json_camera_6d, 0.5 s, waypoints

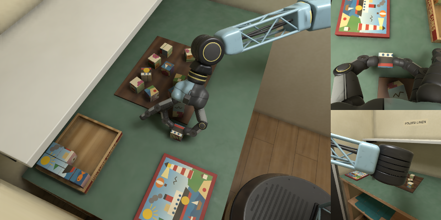R 42 68 784, -30 89 34, -91 -37 19, 32, tips 0 -29 158, 30 120 160, 0 26 160, -30 120 161. Camera 738, 1 -54 -84
{"arm": {"position": [0.042, 0.068, 0.784], "rotation": [-0.295, 0.251, -0.922, -0.908, -0.373, 0.190], "gripper": 0.032, "thumb": [0.000, -0.029, 0.158], "index": [0.030, 0.120, 0.160], "middle": [0.000, 0.026, 0.160], "ring": [-0.030, 0.120, 0.161]}}

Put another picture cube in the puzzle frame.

{"arm": {"position": [0.042, 0.059, 0.770], "rotation": [-0.295, 0.251, -0.922, -0.908, -0.373, 0.189], "gripper": 0.017, "thumb": [0.000, -0.028, 0.157], "index": [0.030, 0.111, 0.167], "middle": [0.000, 0.024, 0.159], "ring": [-0.030, 0.117, 0.162]}}
